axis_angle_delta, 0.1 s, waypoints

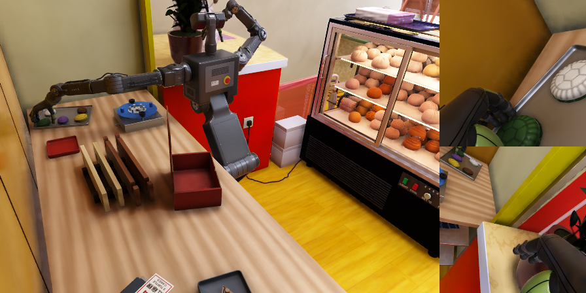R 232 -170 358, 5 4 -100, 66 74 6, 96, tips 15 -12 123, 21 106 124, 4 106 125, -13 107 122, -28 104 102. L 377 837 26, 8 9 -99, -63 -77 -12, 66, tips 15 -7 125, 21 -87 125, 4 -88 125, -12 -87 122, -27 -89 109. Base. Camera -1382 1046 820, 66 -53 -52, -61 -79 3

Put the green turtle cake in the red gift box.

right position: 0.0 0.0 0.0; rotation: 0.99 -0.10 -0.07 0.3; thumb: 0.0 0.0 0.0; ring: 0.0 0.0 0.0
left position: -0.3 -0.4 -0.2; rotation: -0.72 0.69 0.02 2.8; gripper: 6.4; thumb: 0.0 -0.2 0.0; index: 0.0 0.2 0.0; middle: 0.0 0.3 0.0; ring: 0.0 0.2 0.0; little: 0.0 0.2 0.0
base: 0.0 0.0 -0.1
